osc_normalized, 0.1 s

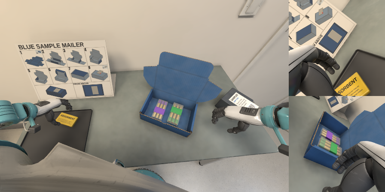R 405 -211 130, 0 0 -100, 43 90 0, 42, tips 15 18 124, 21 75 125, 4 75 126. L 262 460 70, 0 0 -100, -100 -4 0, 65, tips 15 -6 124, 21 -86 125, 4 -86 125. Base. Head 18 54. Camera 136 23 579, 56 18 -81, 31 -95 0

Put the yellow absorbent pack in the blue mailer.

[0.000, 0.000, 0.000, 0.000, 0.000, 0.000, 0.13, 0.000, 0.000, 0.000, 0.000, 0.000, 0.000, 0.000, 0.000, 0.000, -0.003, 0.000, -0.044, 0.000, 0.000, 0.000, -0.36, 0.000, 0.000, 0.000, 0.000, 0.000, 0.000, 0.000, 0.000, 0.000, 0.000, 0.000, 0.000, 0.000, 0.000]
